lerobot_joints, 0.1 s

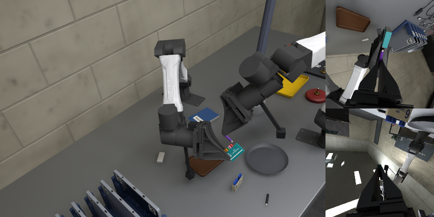R joints 31 33 111 -62 14 -16, 395 90 139, -29 96 3, -88 -26 -40, 9. L joints 33 -13 110 33 74 -43, 367 75 207, 46 -64 -62, 89 25 39, 6. Camera 909 357 792, -57 -54 -62, -59 79 -14
{"right_j1.pos": 31.0, "right_j2.pos": 33.2, "right_j3.pos": 111.0, "right_j4.pos": -62.4, "right_j5.pos": 14.0, "right_j6.pos": -15.8, "right_grip.pos": 13, "left_j1.pos": 33.4, "left_j2.pos": -12.5, "left_j3.pos": 109.9, "left_j4.pos": 32.9, "left_j5.pos": 73.6, "left_j6.pos": -43.4, "left_grip.pos": 8}

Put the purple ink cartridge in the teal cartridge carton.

{"right_j1.pos": 31.0, "right_j2.pos": 33.2, "right_j3.pos": 111.0, "right_j4.pos": -62.4, "right_j5.pos": 14.0, "right_j6.pos": -15.8, "right_grip.pos": 9, "left_j1.pos": 33.4, "left_j2.pos": -12.8, "left_j3.pos": 110.3, "left_j4.pos": 32.6, "left_j5.pos": 73.6, "left_j6.pos": -43.6, "left_grip.pos": 4}
